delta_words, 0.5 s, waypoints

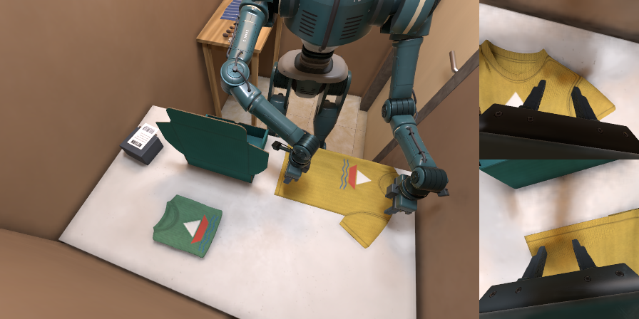R 151 781 373, -11 99 5, 34 -1 94, 50. L 484 783 254, 2 100 0, -35 1 -94, 51. Base. Camera 832, -4 87 49, 100 4 0

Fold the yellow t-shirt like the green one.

R right 5 down 33 away 3 tipnear 1 tipright 2 L right 9 down 33 away 9 ccw 1 B500500500
